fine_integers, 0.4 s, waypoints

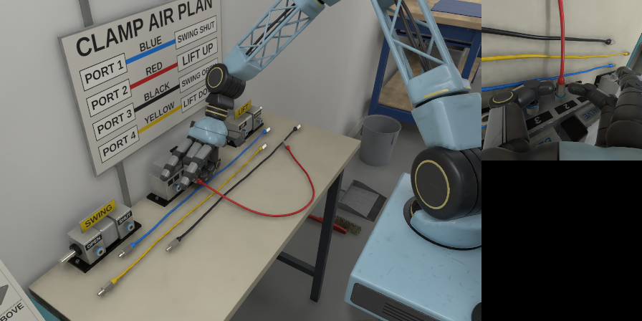R 657 56 41, -2 57 -82, -3 82 57, 21, tips 0 -24 158, 30 104 171, 0 21 160, -30 105 171. Camera 90 716 726, 44 -68 -58, -84 -54 0
65714,5556,4090,473,-29903,-9308,2147,0,-2411,15809,3034,10383,17115,0,2066,16003,-3034,10464,17140

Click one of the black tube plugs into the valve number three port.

65748,5335,4380,474,-29907,-9306,3053,0,-2896,15804,3034,12443,15787,0,2566,16003,-3034,12350,15715
